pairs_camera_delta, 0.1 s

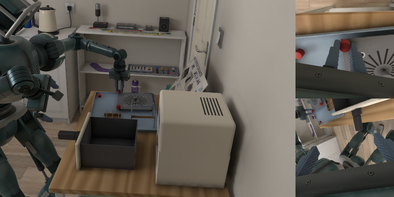R -327 15 1077, 13 33 94, -8 94 -32, 110. L -163 -48 1809, -6 89 45, 96 17 -22, 20. Base. Camera 1587, 5 -90 -44

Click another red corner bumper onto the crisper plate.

R: position x=+0 y=+0 z=+0 | L: position x=+0 y=+4 z=+2 rotation rx=+0.0 ry=-0.1 rz=-0.1 grip=-20 | base forward=+0 left=+0 turn_left=+0.0
